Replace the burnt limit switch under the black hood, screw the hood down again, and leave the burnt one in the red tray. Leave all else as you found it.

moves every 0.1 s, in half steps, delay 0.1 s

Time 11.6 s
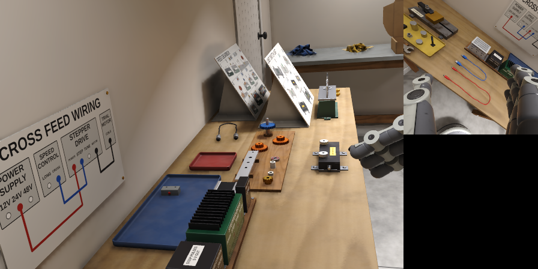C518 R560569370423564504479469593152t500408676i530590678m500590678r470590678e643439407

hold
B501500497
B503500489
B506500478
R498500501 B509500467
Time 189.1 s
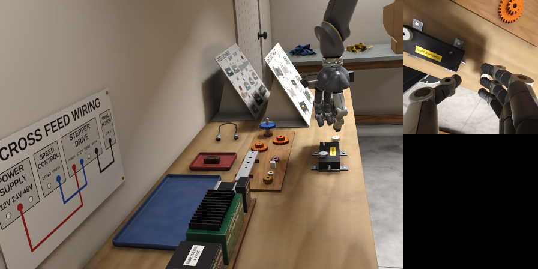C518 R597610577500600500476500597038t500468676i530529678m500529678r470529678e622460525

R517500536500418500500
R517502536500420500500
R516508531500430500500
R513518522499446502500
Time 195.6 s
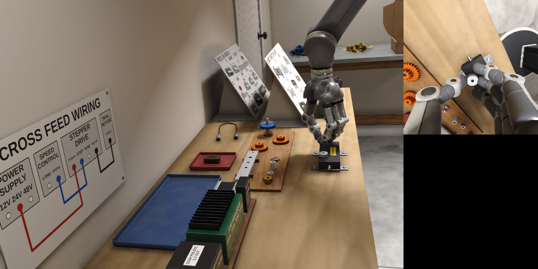C518 R584615561500600500563500422020t500481675i530513676m500524679r470513676e642470537

R498510501
R500510500m500486495
R500506500
hold
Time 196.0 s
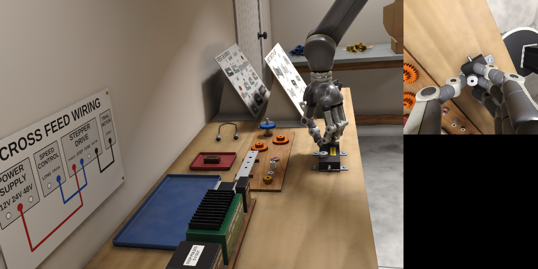C518 R584617561500600500563500422020t500480675i530513676m500523678r470513676e642471538

hold
R502504501500514500500e501502502
R502502499500534500500
R502502499500564500500
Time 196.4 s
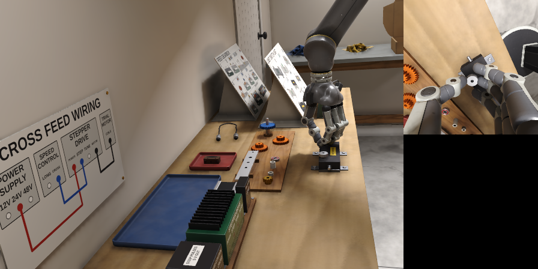C518 R584617561500600500557500418020t500480675i530513676m500523678r470513676e641471537

R502504499500590500500
R503502497500602500500
R503502497500606500500
R501504496500608500500e472488488
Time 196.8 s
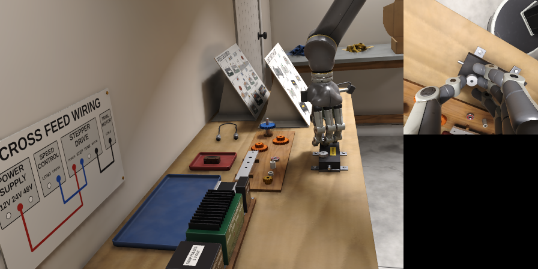C518 R584617561500600500493500400020t500480675i530513676m500523678r470513676e636468535

R501502496500610500500
R501502496500608500500
R499502498498608499500
R499502498498608499500t500510497m500489497
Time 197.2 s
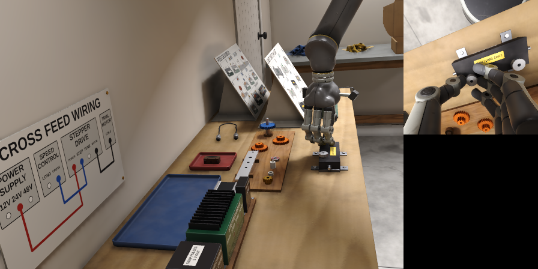C518 R585617561500600500422500438020t500479675i530513676m500522678r470513676e629465531

R499502498500608500500
R499502498500606500500
R496502499500606500500
R496502499500608500500
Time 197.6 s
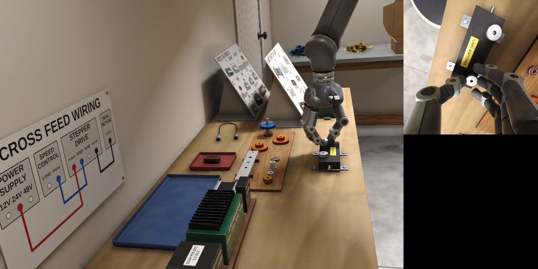C518 R585617561500600500401500514020t500479676i530513676m500523678r470513676e621462527

R496502499500608500500
R496502501500606500500
R498502501500606500500
R498502501500608500500
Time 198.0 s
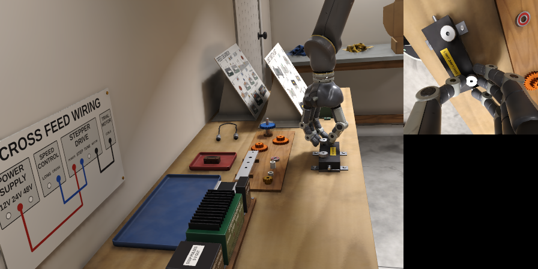C518 R585617561500600500443500582020t500479676i530513676m500522678r470513676e613461523

R497502503500608500500
R497502503500606500500e466502482
R497502503500608500500
R499502504501608498500
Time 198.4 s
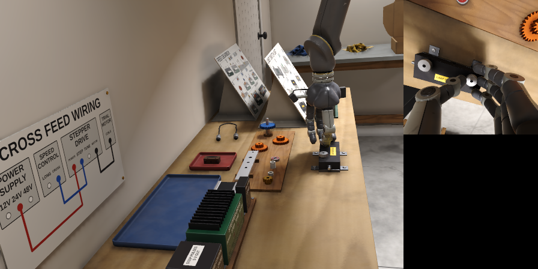C518 R585617560500600499521501598020t500479676i530513676m500522678r470513676e606461518

R499502504501608498500
R501502504502608501500
R501502504502606501500e466506482
R501502502501606498500
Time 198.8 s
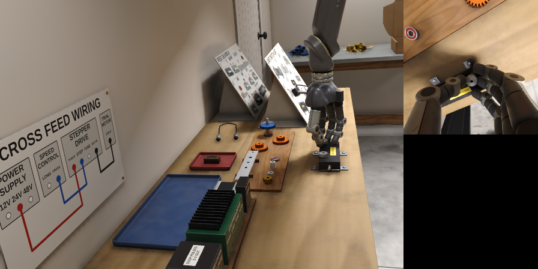C518 R584617561500600500586500551020t500479676i530513676m500522678r470513676e597462514

R501502502501608498500
R503502503500608500500
R504502501500608500500
R504502501500608500500e459516476
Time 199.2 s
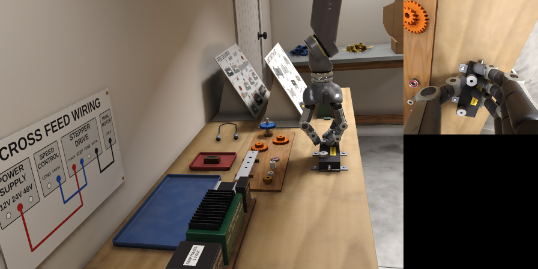C518 R584617561500600500596500472020t500479676i530513676m500522678r470513676e588465508

R504502501501608498500
R504502499501608498500
R502502499500606500500e458524472
R502502499500606500500
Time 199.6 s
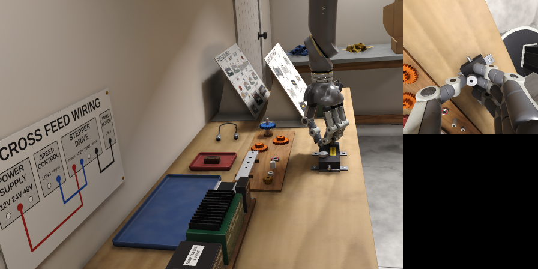C518 R584617561500600500545500411020t500479676i530513676m500522678r470513676e579469502

R502502499500602500500
R501502498500568500500
hold
hold
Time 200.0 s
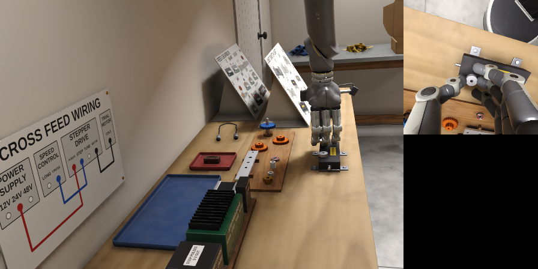C518 R584617561500600500487500401020t500479676i530513676m500523678r470513676e573473497

hold
Rt500506498m500494498
R501502496500494500500t500501500m500499500
R501502496500486500500t500499500i500501500m500501500r500501500
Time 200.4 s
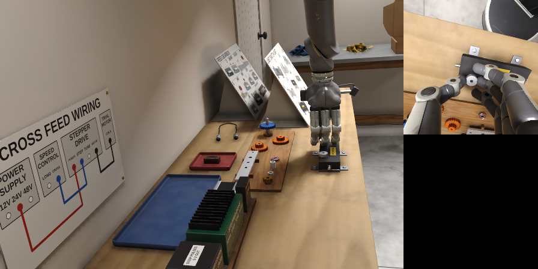C518 R584617561500600500488500401020t500479676i530513676m500523678r470513676e573473498

R501502498498474499500t500497500i500503500m500503500r500503500
R501502498499446498500t500497500i500505500m500504500r500505500e524484519
R500500500500420500500t500494500i500509501m500506500r500509501
R500498500500404500500t500494499i500509501m500502500r500509501
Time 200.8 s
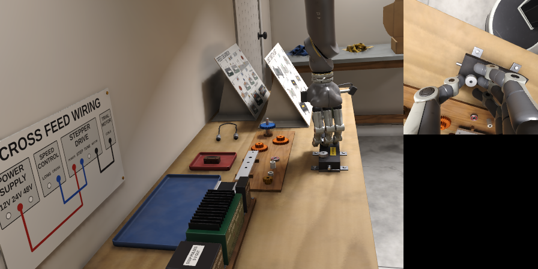C518 R584617561501600500519500402028t500475676i530516676m500526678r470517676e578470501

R500498500500396500500t500496499i500508501m500499500r500507501
R498500499500394500500t500499500i500505501m500498500r500505501
R502500501500392500500
R502498501499392502500
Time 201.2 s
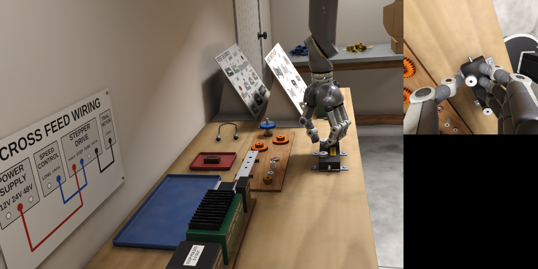C518 R584617561501600500584500445032t500471676i530525677m500527678r470525677e586465507

R500498500499394502500
R500500500500394500500
R500500500500392500500
R500500500500394500500
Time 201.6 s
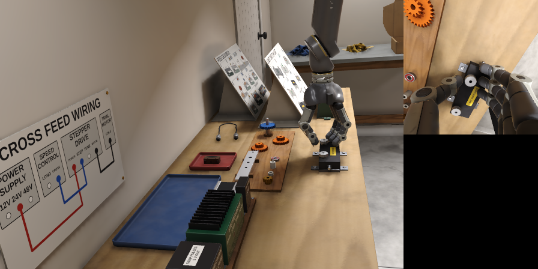C518 R585617561500600500597500525032t500471676i530526678m500526678r470526678e596462513

R500500500500394500500
R500500500498394499500e546496527
R500498500498394499500
R502498501499394502500
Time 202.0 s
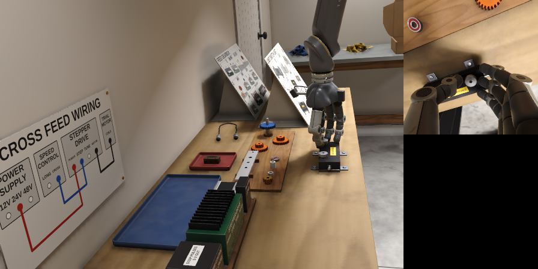C518 R585617561501600500547500588032t500471676i530526678m500526678r470526678e605461518

R500500500499394502500
R500500500500394500500
R500500500500392500500
R500500500500392500500
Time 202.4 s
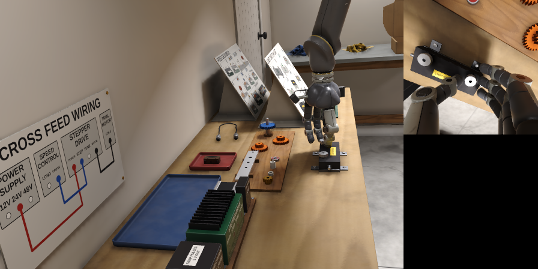C518 R585617561500600500466500594032t500471676i530526678m500526678r470526678e613461523

R500500500500394500500
R500500500500394500500
R500500500498394499500
R500500500498394499500
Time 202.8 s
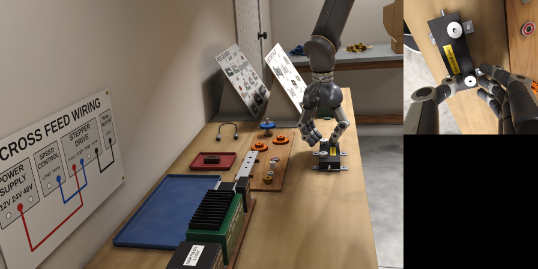C518 R585617561500600500408500539032t500471676i530526678m500526678r470526678e621462527

R500500500500394500500
R500500500500392500500
R501500498500392500500
R500500500500394500500
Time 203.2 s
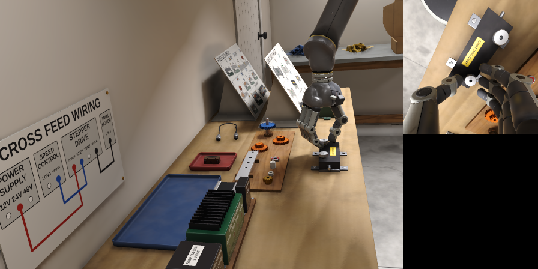C518 R584617561500600500409500458032t500471676i530526678m500526678r470526678e629465531

R502500501500394500500
R500500500500394500500
R500500500500394500500
R500500500500394500500
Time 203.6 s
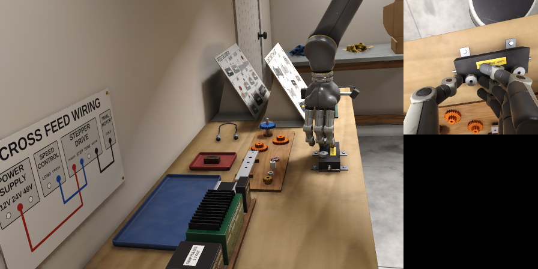C518 R585617561500600500469500405032t500471676i530526678m500526678r470526678e636467534

R500500500500396500500
R501500498500398500500e535520516
R500500500500402500500e554534523
R500500500500434500500e546530521
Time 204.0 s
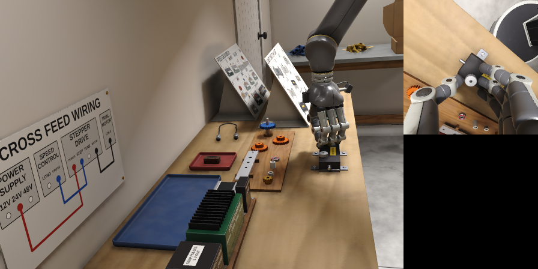C518 R585617561500600500546500411032t500471676i530526678m500526678r470526678e644472538

R501500502500476500500
R498500499500496500500
hold
hold
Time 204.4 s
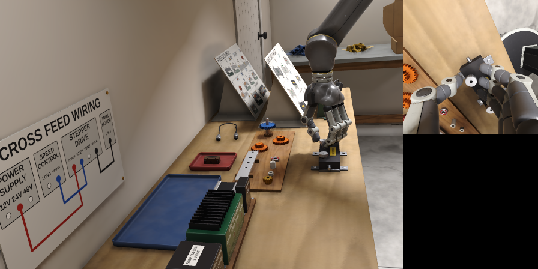C518 R584617561500600500564500423032t500471676i530526678m500526678r470526678e647474540

R502500501
Rt500506500i500496500m500495500r500496500
R500500500500504500500
R500500500500506500500t500506500i500496500m500495500r500496500
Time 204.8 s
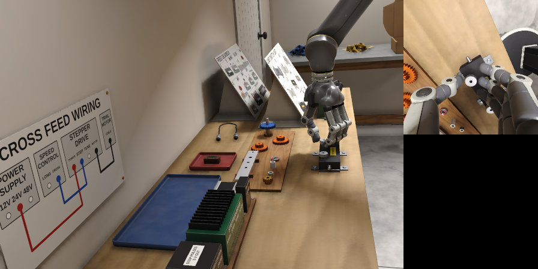C518 R585617561500600500563500422027t500474676i530524678m500524678r470524678e647474540

R500500500500510500500t500505500i500496500m500495500r500496500
R500500500500516500500t500500499i500496501m500500499r500496501
R500500500500522500500t500503499i500501500m500498499r500501500
R500500500500534500500t500507497i500499499m500496498r500499499
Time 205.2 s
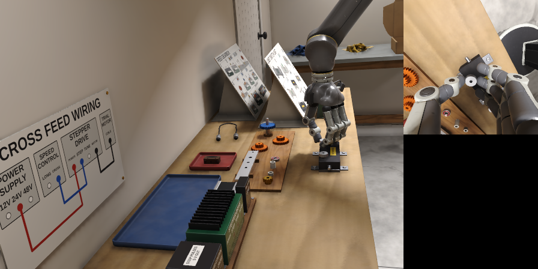C518 R585617561500600500555500416024t500476676i530520678m500523678r470520678e646474539

R500500500500554500500t500511496i500497498m500493498r500497498
R501500498500574500500t500512496m500492498e476484489
R501500498500588500500i500497499r500497499e464476482
R501498498500598500500
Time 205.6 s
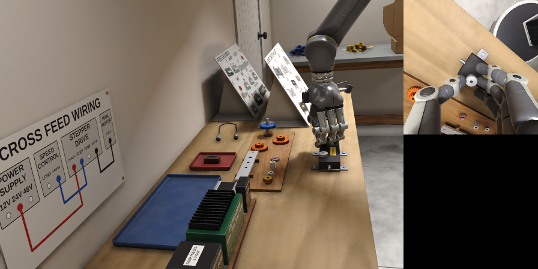C518 R585617561500600500511500401020t500479675i530518677m500523678r470518677e641470537

R499498498500602500500
R499500498500604500500i500499500m500491498r500499500
R499500498500606500500
R499498498500606500500m500490497
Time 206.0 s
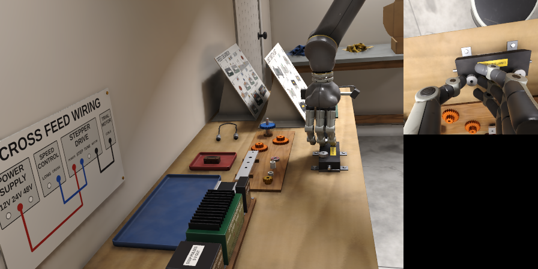C518 R585617561500600500437500422020t500480675i530516676m500523678r470517676e634467534

R497498497500606500500
R496500499500608500500i500499500r500499500
R496500499500608500500
R496500499500606500500
